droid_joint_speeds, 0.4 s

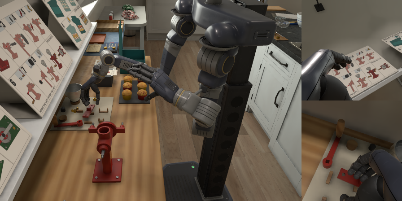R joints -5 25 -2 89 6 -84 29, 546 -106 100, -10 36 -93, 95 -23 -19, 40, tips 15 20 124, 21 74 125, 4 74 125, -12 75 122, -27 77 109. L joints 31 1 34 130 108 -90 -44, 343 233 381, 71 -58 -40, -34 21 -92, 96, tips 15 12 123, 21 -106 124, 4 -106 125, -13 -107 122, -28 -104 102. Torso joints 608. Base. Camera 434 959 781, -14 -83 -54, -99 16 2

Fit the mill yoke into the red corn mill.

[0.23, -0.11, -0.07, -0.03, -0.06, 0.44, -0.82, 0.58, 0.000, 0.000, 0.000, 0.000, 0.000, 0.000, 0.000, 0.000, 0.000, 0.000, 0.000, 0.000, 0.000, 0.000, 0.000, 0.00, 0.00, 0.00, 0.00, 0.00, 0.00, 0.00, 0.00, 0.000, 0.000, 0.000, 0.000, 0.000, 0.000, 0.000, 0.000, 0.000, 0.000, 0.000, 0.000, 0.000, 0.000, 0.000, 0.000, 0.000, 0.000, 0.000]
